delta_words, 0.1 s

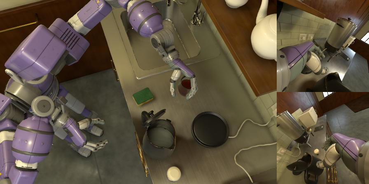R -150 838 233, 79 57 24, 15 21 -97, 54, tips 15 12 124, 21 81 125, 4 81 125, -12 82 122. L 138 844 378, -16 56 -81, -98 -3 18, 39, tips 15 -20 124, 21 -74 125, 4 -74 126, -12 -75 122. Camera 1177, -3 91 42, 100 3 0

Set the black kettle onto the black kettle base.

R right 27 down 29 away 33 tipaway 1 cw 10 tipleft 1 open 1t500500500i500501500r500500500 L right 13 down 15 near 38 tipnear 1 cw 2 open 1t500501500i500500500m500500500r500500500
